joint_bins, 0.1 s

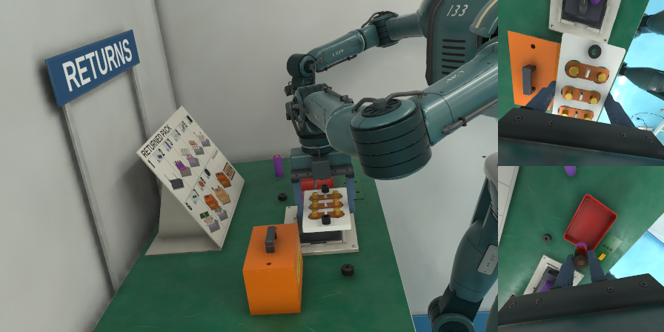R joints 71 68 -81 108 -100 83 -95, 418 -336 146, 0 0 -100, -71 -71 0, 25. L joints 77 41 -88 116 78 -88 -15, 386 129 158, 0 -1 -100, -100 1 0, 84. Torso joints 458. Base. Camera 366 1053 593, 16 -93 -34, -98 -11 -15

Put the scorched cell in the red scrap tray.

125 130 125 120 127 121 119 40 128 128 128 128 128 128 128 173 128 128 128 128
